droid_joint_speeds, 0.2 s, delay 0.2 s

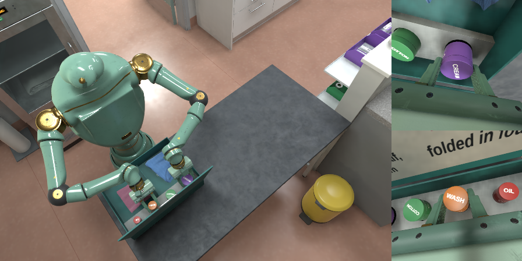R joints 77 31 -96 108 52 -91 -64, 545 -103 83, 68 0 -74, 0 -100 0, 41. L joints 76 28 -86 97 78 -94 -80, 544 102 76, 38 0 -92, 0 100 0, 57. Torso joints 336. Base. Camera 1017 -96 1398, -43 26 -86, 62 78 -8

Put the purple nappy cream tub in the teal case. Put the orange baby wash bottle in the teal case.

[-0.04, -0.01, -0.02, -0.05, -0.06, 0.05, -0.01, 0.72, -0.04, -0.01, -0.01, -0.04, -0.06, 0.05, -0.03, 0.57, 0.000, 0.000, 0.000, 0.00]
